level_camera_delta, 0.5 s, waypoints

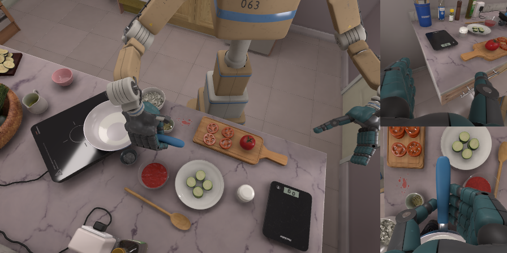R -96 760 360, 30 95 -11, -34 0 -94, 24, tips 0 -26 179, 43 23 183, 14 23 183, -14 23 183, -43 23 183. L 655 771 354, -61 52 -60, -71 -3 70, 156, tips 0 97 180, 43 -93 183, 14 -93 183, -14 -93 183, -43 -93 183. Camera 879, 4 88 48, 100 -5 0

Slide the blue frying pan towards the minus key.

R504500501500500500485t500518494i500493498m500491498r500488495l500493498 L500500500500500500500
